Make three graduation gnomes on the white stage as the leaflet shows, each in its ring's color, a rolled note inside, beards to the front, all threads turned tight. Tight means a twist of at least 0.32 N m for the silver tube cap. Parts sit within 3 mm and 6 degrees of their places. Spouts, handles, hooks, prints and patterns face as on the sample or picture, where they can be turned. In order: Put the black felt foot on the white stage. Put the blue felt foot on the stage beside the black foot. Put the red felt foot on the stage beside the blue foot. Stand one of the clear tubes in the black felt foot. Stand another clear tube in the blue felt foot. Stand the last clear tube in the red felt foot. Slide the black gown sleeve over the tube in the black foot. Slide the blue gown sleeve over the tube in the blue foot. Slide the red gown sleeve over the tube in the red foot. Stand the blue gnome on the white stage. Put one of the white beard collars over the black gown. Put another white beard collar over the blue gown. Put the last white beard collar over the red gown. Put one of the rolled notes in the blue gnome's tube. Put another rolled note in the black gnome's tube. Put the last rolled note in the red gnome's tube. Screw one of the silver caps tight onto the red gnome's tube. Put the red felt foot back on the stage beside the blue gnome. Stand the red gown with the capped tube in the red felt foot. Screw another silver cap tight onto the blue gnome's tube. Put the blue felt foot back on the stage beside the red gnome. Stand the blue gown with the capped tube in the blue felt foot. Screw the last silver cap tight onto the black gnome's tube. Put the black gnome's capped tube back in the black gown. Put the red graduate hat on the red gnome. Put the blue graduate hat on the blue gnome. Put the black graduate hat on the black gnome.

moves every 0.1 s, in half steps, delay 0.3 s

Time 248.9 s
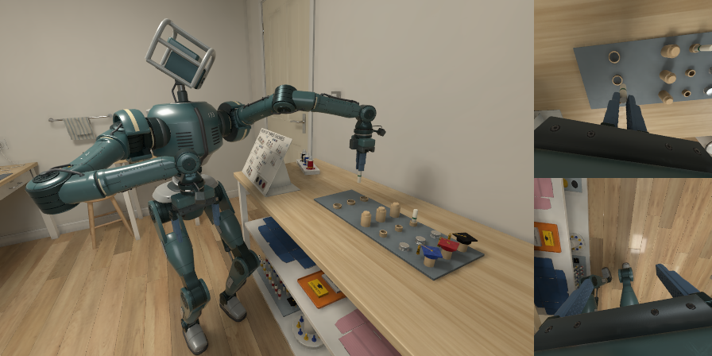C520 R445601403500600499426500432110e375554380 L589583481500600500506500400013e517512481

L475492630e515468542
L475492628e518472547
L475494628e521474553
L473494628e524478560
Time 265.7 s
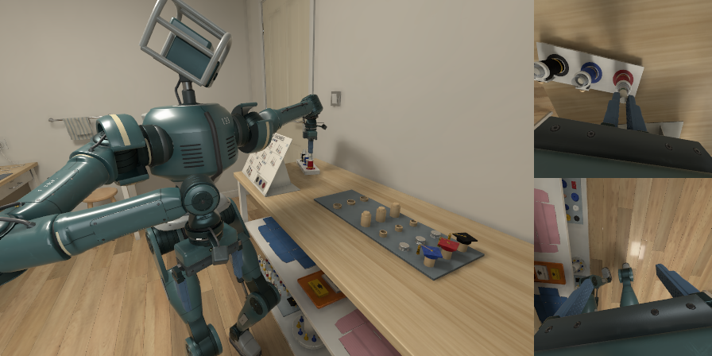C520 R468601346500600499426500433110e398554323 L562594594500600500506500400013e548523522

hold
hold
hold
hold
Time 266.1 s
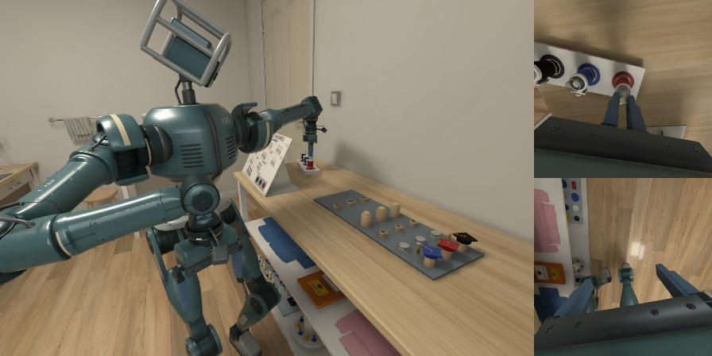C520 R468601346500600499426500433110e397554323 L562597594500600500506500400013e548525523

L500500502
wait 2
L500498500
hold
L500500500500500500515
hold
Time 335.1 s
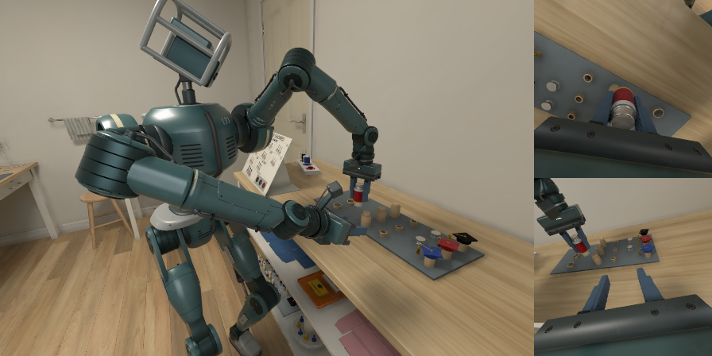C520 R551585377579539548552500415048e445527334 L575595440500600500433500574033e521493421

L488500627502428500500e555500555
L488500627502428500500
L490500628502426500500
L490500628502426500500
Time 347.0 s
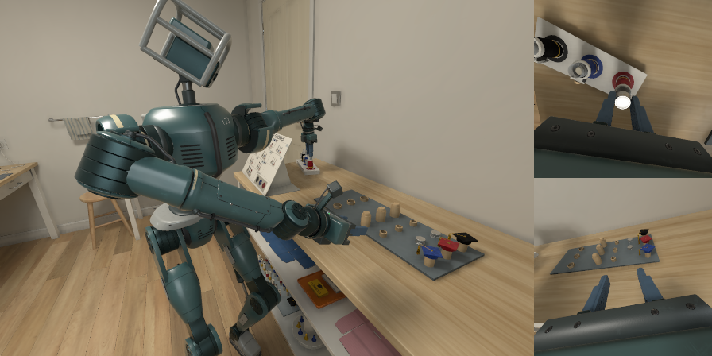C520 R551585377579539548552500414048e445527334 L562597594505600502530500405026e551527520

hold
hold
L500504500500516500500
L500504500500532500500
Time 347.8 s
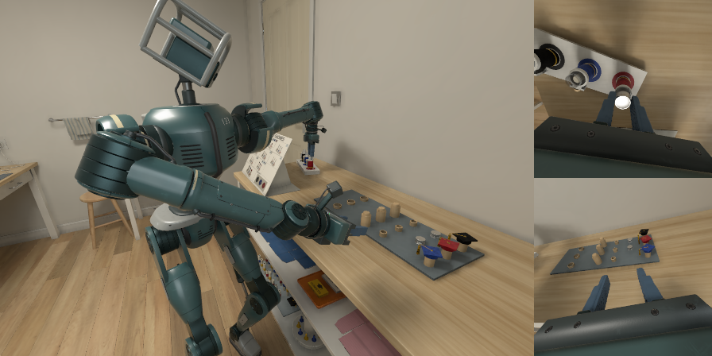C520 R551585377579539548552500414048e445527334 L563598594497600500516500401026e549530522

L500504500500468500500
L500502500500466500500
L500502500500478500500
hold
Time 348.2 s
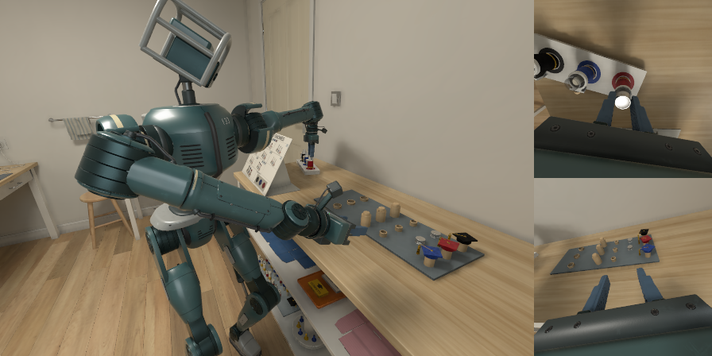C520 R551585377579539548552500414048e445527334 L563599594497600500518500402026e549530522

hold
L500504500
L500508500
L500510500
L500510500
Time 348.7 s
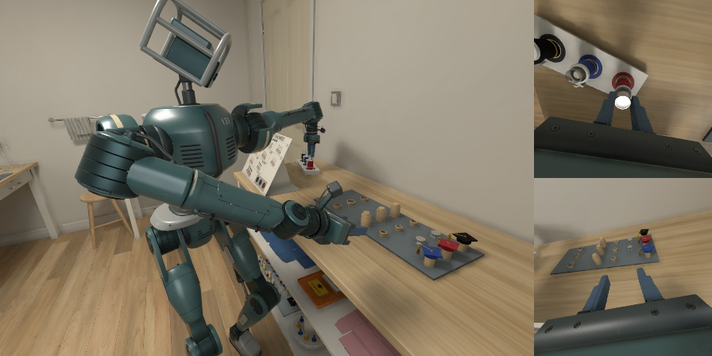C520 R551585377579539548552500414048e445527334 L563599594497600500530501405026e549530523

L500508500
hold
hold
hold
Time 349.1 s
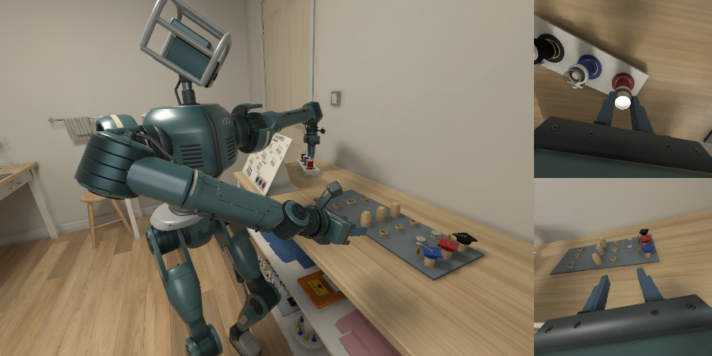C520 R551585377579539548552500414048e445527334 L563600594497600500530501405026e549530523

L500502500500500500521
L500496500500500500515
L502478498500500498500
L505458491
L513454463
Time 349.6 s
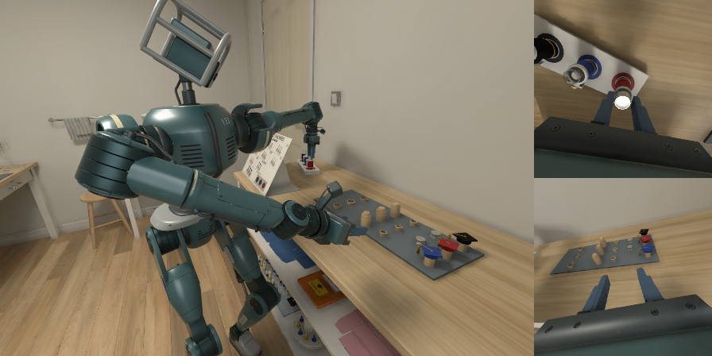C520 R551585377579539548552500414048e445527334 L563600594497600500530500405035e549530523

L521464432500502498500
L529480403
L533494387500504500500
L534504379500504500500
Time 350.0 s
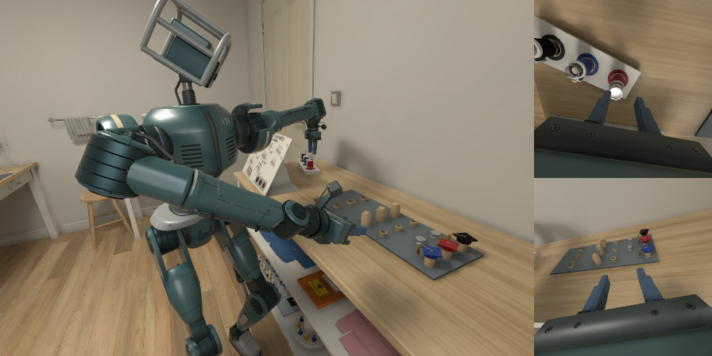C520 R551585377579539548552500414048e445527334 L565592589499600500530500405041e552527518

L534508379500504500500e519460396
L536510380500504500500
L536510380498506500500
L534510379498506500500
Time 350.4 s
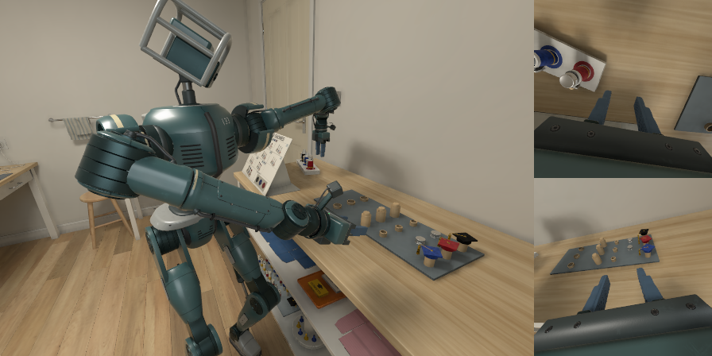C520 R551585377579539548552500414048e445527334 L572591565500600501527501404041e559516497

L536510380498506500500
L536510380500506500500e486488405
L536510380500506500500e481490409
L536510380500506500500e477496412
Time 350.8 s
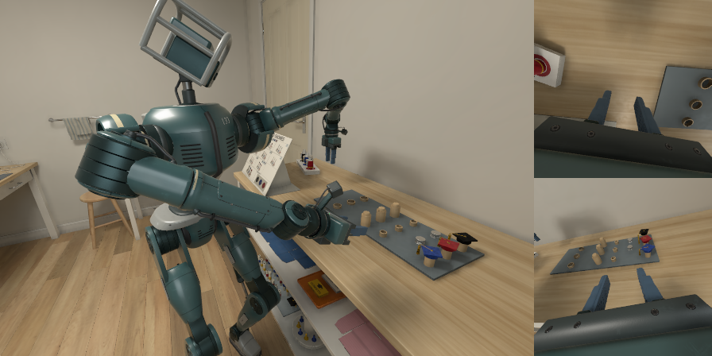C520 R551585377579539548552500414048e445527334 L579594539500600500523500403041e561511475

L535510382498506502500e474502416
L533510381498506502500e472506420
L536510380500506500500e469510424
L536510380500506500500e467510429
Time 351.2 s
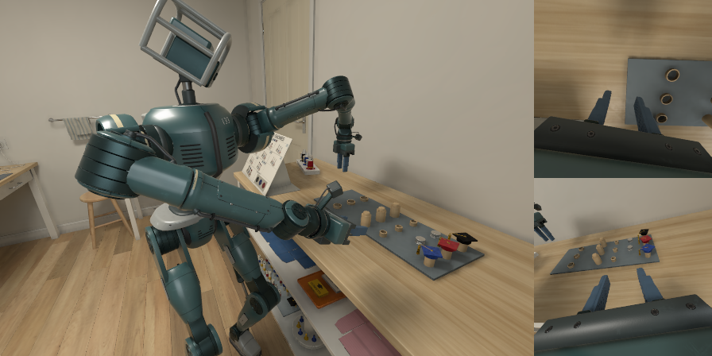C520 R551585377579539548552500414048e445527334 L586596513500600501519501402041e557509455

L536510380498506500500e466512437
L535510382498506500500e467516443
L535510382500506500500e468520448
L536510380500506500500e470520454
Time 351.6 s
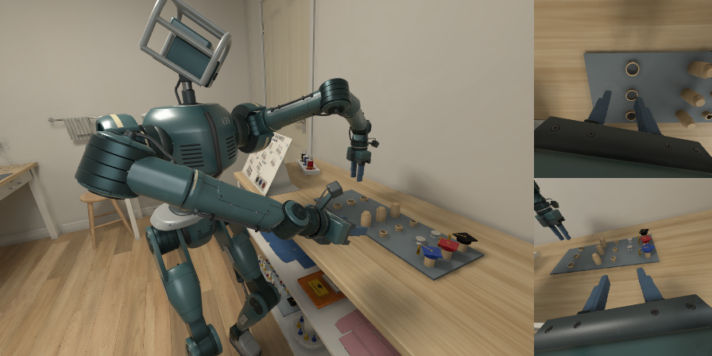C520 R551585377579539548552500414048e445527334 L593598487499600501515501401041e550511438

L536510380498506500500e473522460
L536510380e478526467
L536512380498504500500e483528474
L536512380500506498500e490530481
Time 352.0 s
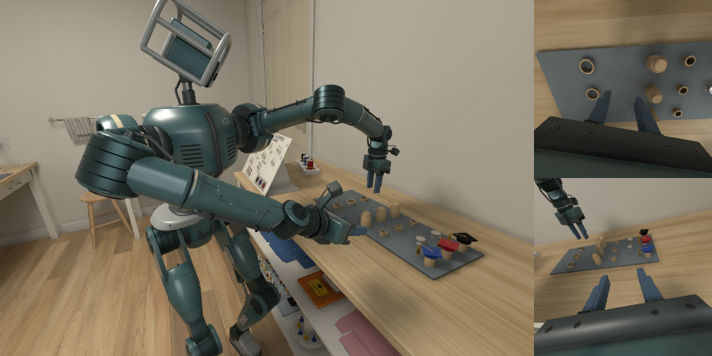C520 R551585377579539548552500414048e445527334 L601600461499600501510501401041e543515426

L536512380
L535514382498504500500
L535522387498504500500
L530534407
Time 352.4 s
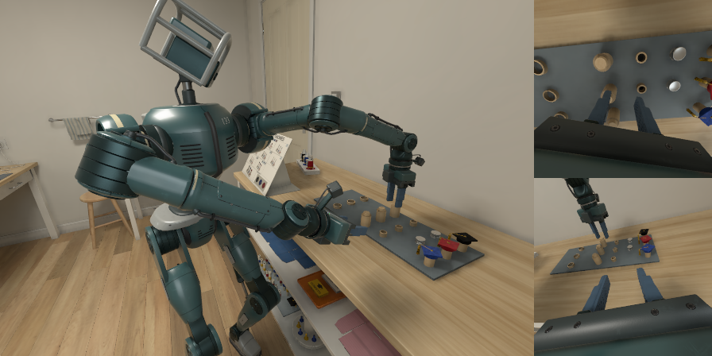C520 R551585377579539548552500414048e445527334 L608603435500600501507501400041e540521421

L523544428
L513544459
L506538487
L504522501
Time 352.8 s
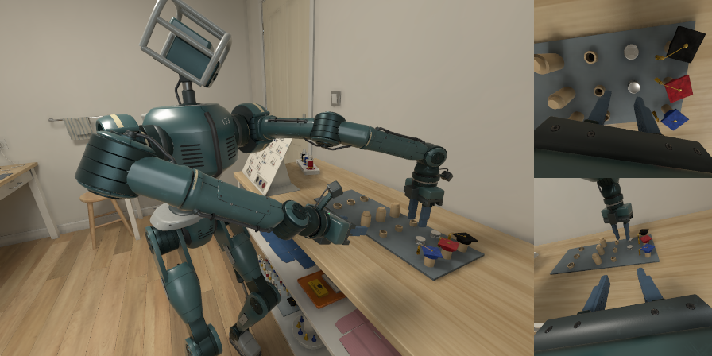C520 R551585377579539548552500414048e445527334 L614609413500600501505501400041e542532421

hold
hold
L500500500
hold
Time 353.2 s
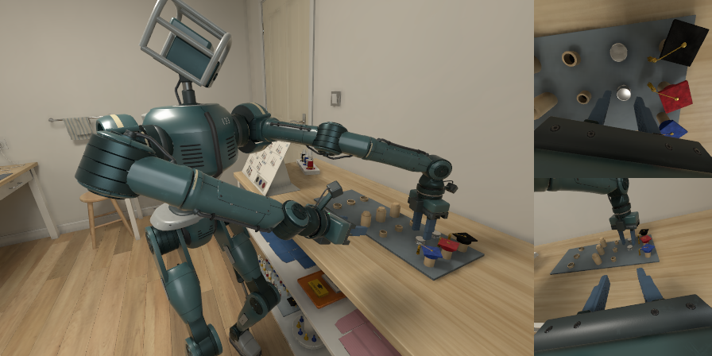C520 R551585377579539548552500414048e445527334 L615615409500600500505500400041e545540424

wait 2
L500514500
L500526498
L500530498
L500524500
L500514500
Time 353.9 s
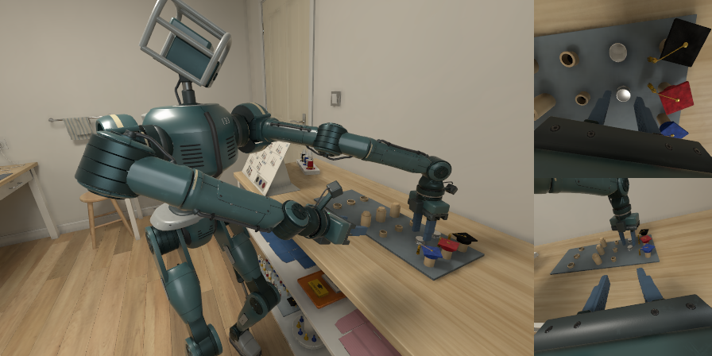C520 R551585377579539548552500414048e445527334 L615617409500600500505500400041e545540424

hold
hold
L500500500500500500475
hold
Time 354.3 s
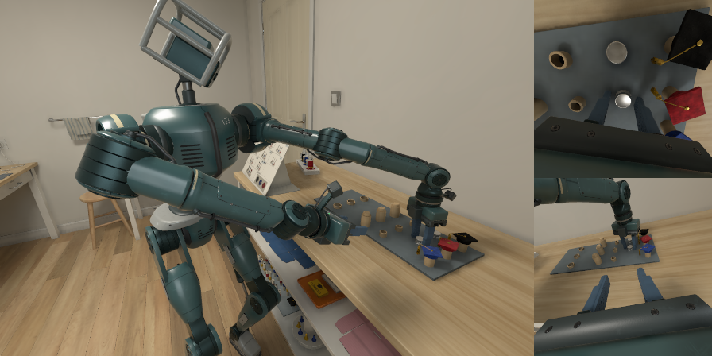C520 R551585377579539548552500414048e445527334 L615621409500600500505500400041e546544425

hold
hold
hold
hold
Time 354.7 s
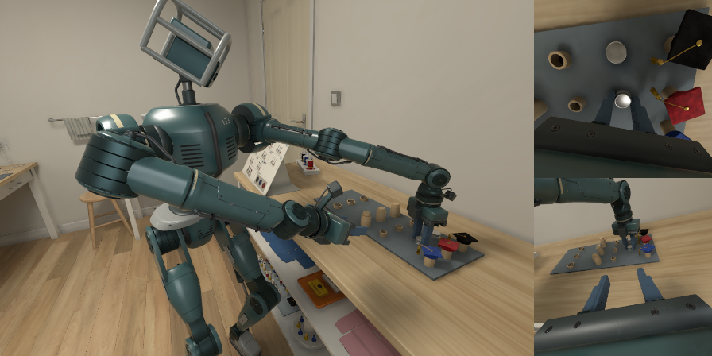C520 R551585377579539548552500414048e445527334 L615621409500600500505500400027e546544425

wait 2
L500492500e502486500
L500480500
L500464500
L500452500
L500448500
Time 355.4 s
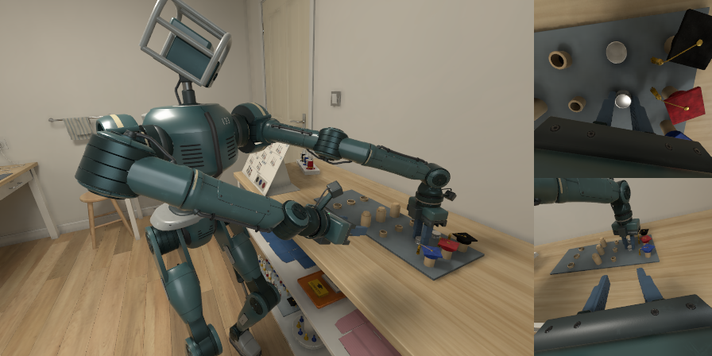C520 R551585377579539548552500414048e445527334 L615621409500600500505500400026e546543425

L500450500
L498460500
L500472500
L500486500
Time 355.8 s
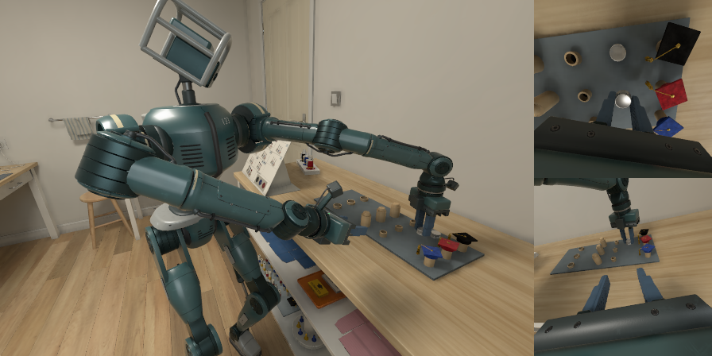C520 R551585377579539548552500414048e445527334 L615612409500600500505500400026e545537423

hold
hold
hold
hold
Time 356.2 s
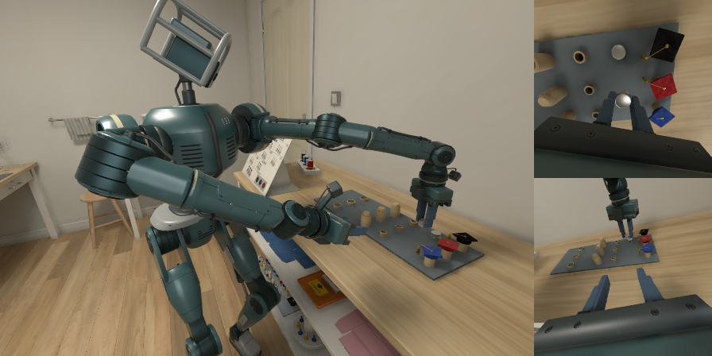C520 R551585377579539548552500414048e445527334 L615605409500600500505500400026e544533422

hold
L500502498
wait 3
B496502500
B485506500
B471511500
B458516500
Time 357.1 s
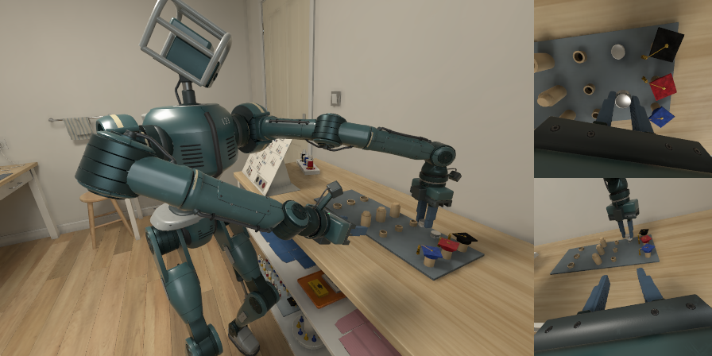C520 R551585377579539548552500414048e445527334 L615606409500600500505500400026e544534422

L499498504 B450519501
B448519501
B453517500
B463514500
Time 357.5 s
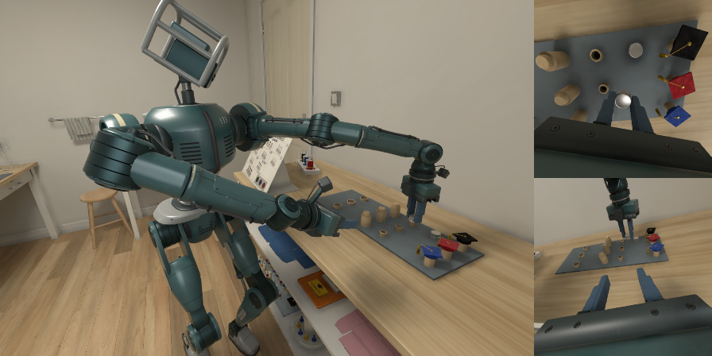C520 R546585388579539548552500415048e441527345 L611606419500600500505500400026e540534433

B478509500
B492503500
hold
hold
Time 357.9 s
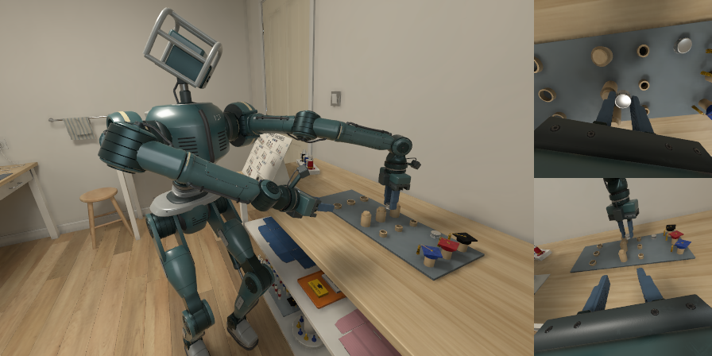C520 R538584408579539548552500415048e433527365 L603605440500600500505500400026e532534453

hold
hold
hold
L497478510
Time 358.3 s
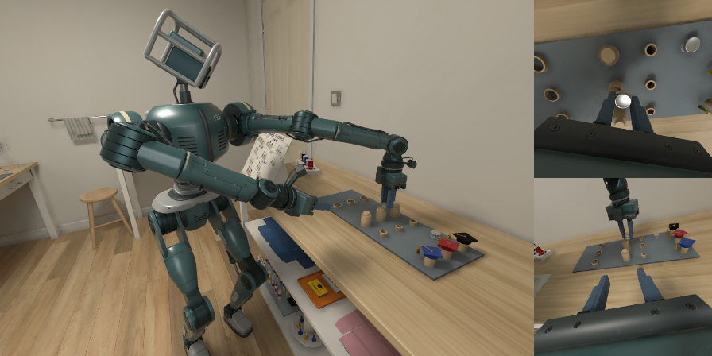C520 R538585410579539548552500414048e432527367 L602606441500600500505500400026e531534455

L493458525
L484452560
L476462596e479444489
L470474619
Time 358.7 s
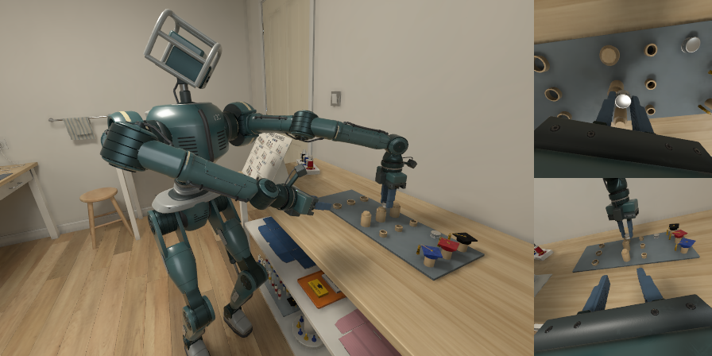C520 R538585410579539548552500415048e432527367 L602604442500600500505500400026e530532455

L467484627
L467492627e504466515
L467494627e511468522
L467494629e520472531
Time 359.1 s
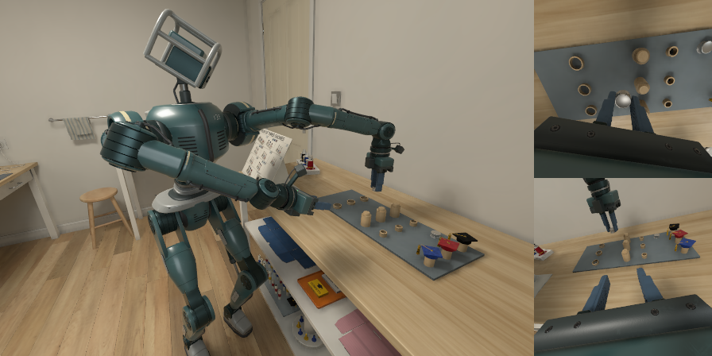C520 R538585410579539548552500415048e432527367 L598596461500600500505500400026e526522452

L469492629e525474538
L469494629e529476544
L469494627e532478550
L467494627e533482557
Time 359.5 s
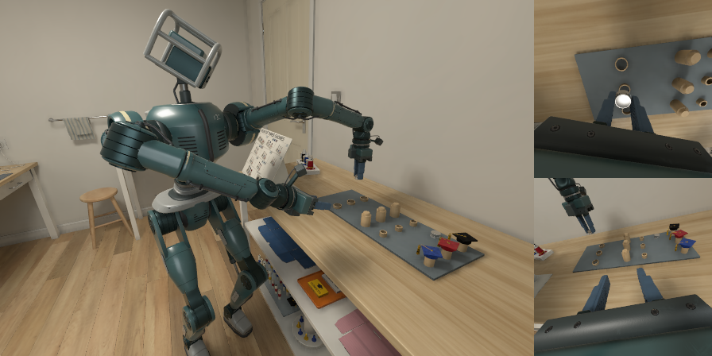C520 R538585410579539548552500415048e432527367 L591594488500600500505500400026e528514457

L467492627e534484563
L467492629e535488571
L469492627e534490577
L469494627500500498500e532492583
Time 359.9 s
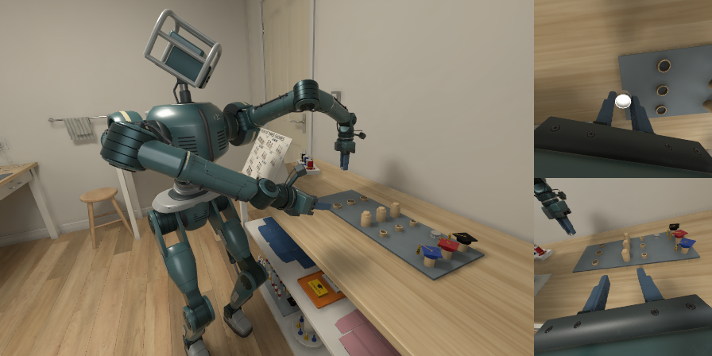C520 R538585410579539548552500415048e432527367 L585593515500600500505500400026e535510468

L469494627501500496500e527490588
L469494627501500492500e520490593
L469492627502500488500e512490594
L469492627502500484500e505490599
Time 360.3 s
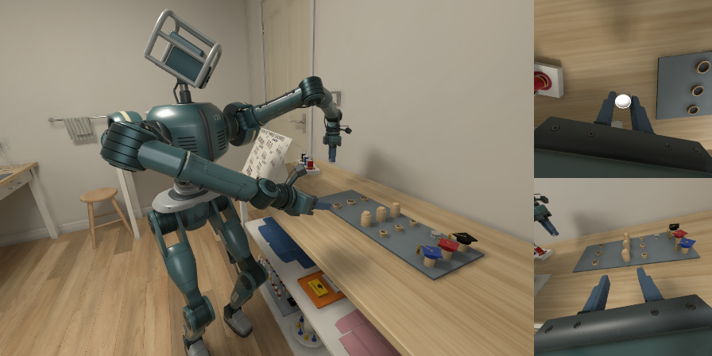C520 R538585410579539548552500415048e432527367 L578591543501600499505499400026e542507484

L469494627502500482500e501494603
L469494627503500480500e494498606
L469494627503500480500e488506607
L470494625503500480500e484516607
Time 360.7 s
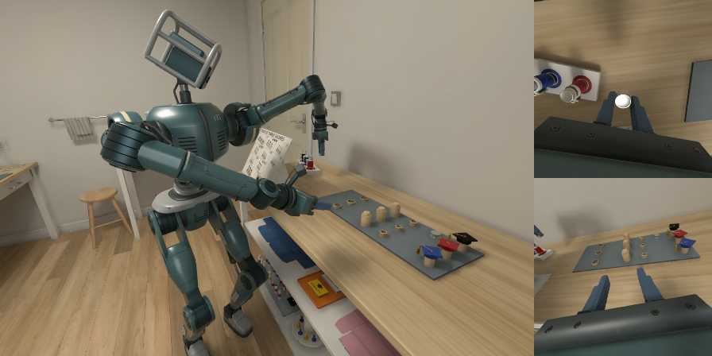C520 R538585410579539548552500415048e432527367 L572589570509600500505499400026e545505505

L472496621502500482500e481526602
L477504602502500484500
L482514578502500486500
L490522545502498488500
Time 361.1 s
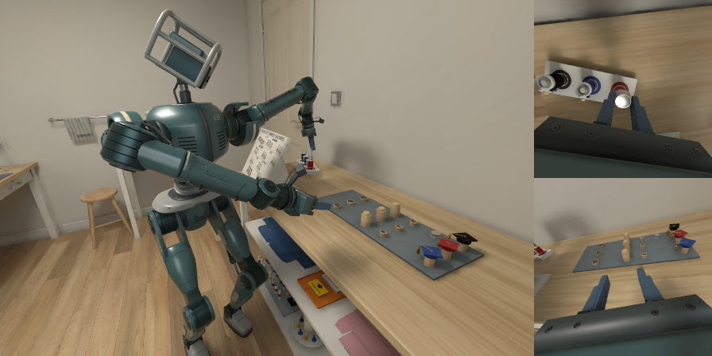C520 R538585410579539548552500415048e432527367 L565588598523597501505500400026e543506529

L497526520501498492500
L499518504
L500506500
hold
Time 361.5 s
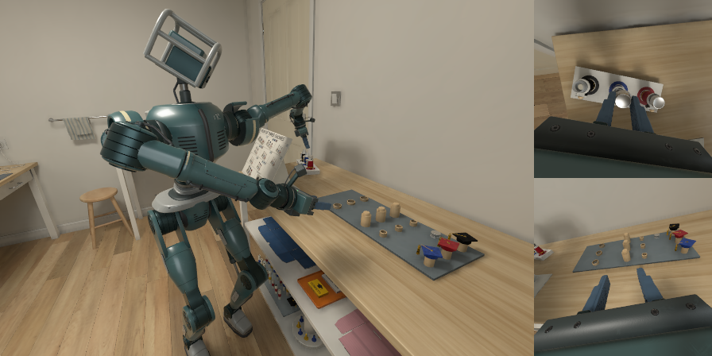C520 R538585410579539548552500415048e432527367 L561590615533594501505500400026e539513544

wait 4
L500500498
hold
hold
hold
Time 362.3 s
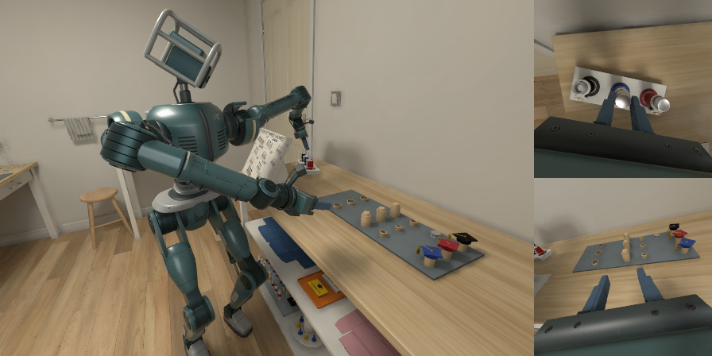C520 R538585410579539548552500415048e432527367 L561593615534594502505500400026e539514545

L496510501
L490520501
L492520501
L498514500
L502506500
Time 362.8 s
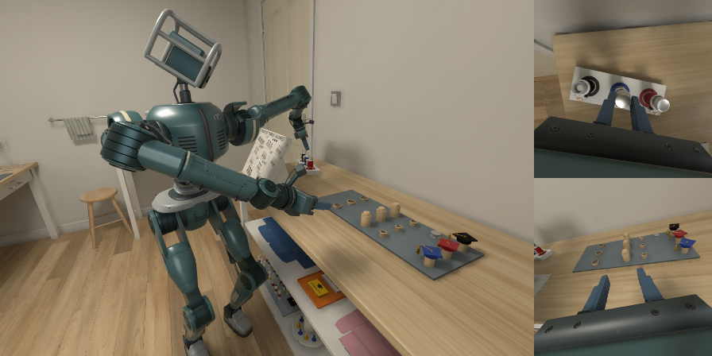C520 R538585410579539548552500415048e432527367 L561593615534594502505500400026e539514545

L506502501
L508500501
L506500499500500502500
L504502501500500512500
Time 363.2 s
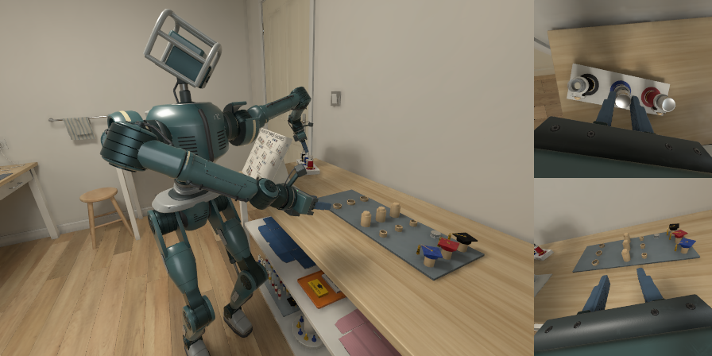C520 R538585410579539548552500415048e432527367 L560596615534594502505500400026e539515546

L504502501499500524500
L502502500498500530500
L502504500498500530500
L500506500498500532500
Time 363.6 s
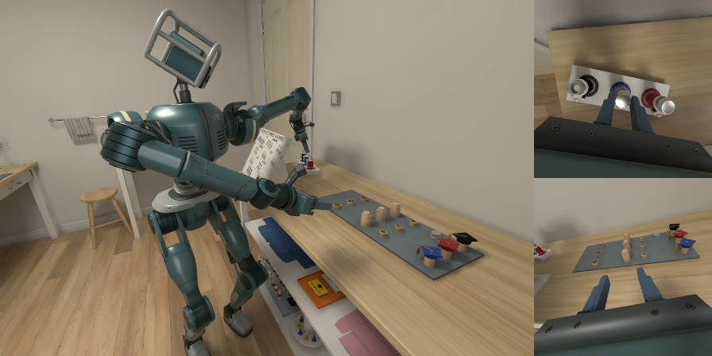C520 R538585410579539548552500415048e432527367 L561597615531595502505500400026e539516546

L498506500498500530500
L498506502500500518500
L496506501
L496506499
